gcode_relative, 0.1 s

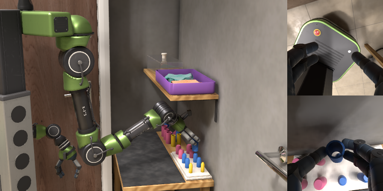R 555 -479 868, 48 -53 -70, -72 -69 2, 23, tips 0 -20 145, 12 19 146, -12 20 146. L 258 60 645, 0 0 -100, 45 -89 0, 56, tips 0 37 145, 12 -36 147, -12 -36 146. Base. Camera -873 -1267 1480, 77 59 -24, 61 -80 0

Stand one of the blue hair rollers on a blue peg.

T1 G91 G1 X-0.5 Y0.0 Z0.0 A0.1 B0.2 C-0.2 S8.3
